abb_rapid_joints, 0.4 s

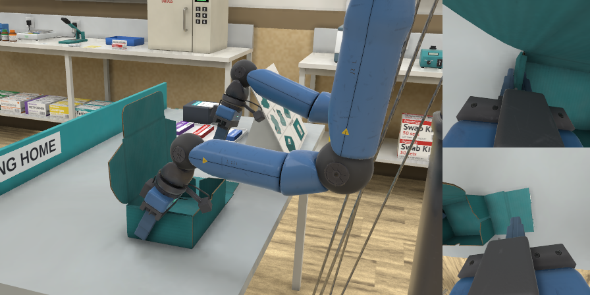R joints 11 -3 111 15 -94 -5, 466 -231 107, 28 21 -94, -2 -97 -22, 0. L joints -13 -2 93 -6 -64 12, 517 139 24, 47 -1 -88, -3 -100 0, 13. Torso joints 734. Base. Camera 84 1049 546, 26 -91 -31, -96 -28 2
T_ROB_R: MoveAbsJ [10.9,-3.3,111.2,15.2,-93.8,-5.3], vmax, fine, tool0;
T_ROB_R: g_MoveTo 0.0;
T_ROB_L: MoveAbsJ [-12.6,-2.2,93.1,-5.7,-63.6,12.5], vmax, fine, tool0;
T_ROB_L: g_MoveTo 13.3;
Set_torso [733.9];
Set_base [0.0,0.0,0.0];

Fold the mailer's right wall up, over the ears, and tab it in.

T_ROB_R: MoveAbsJ [19.1,1.6,101.6,22.5,-97.3,-11.8], vmax, fine, tool0;
T_ROB_L: MoveAbsJ [-9.8,-2.8,93.6,-3.0,-62.8,9.5], vmax, fine, tool0;
T_ROB_L: g_MoveTo 0.0;
Set_base [0.0,-0.3,0.0];
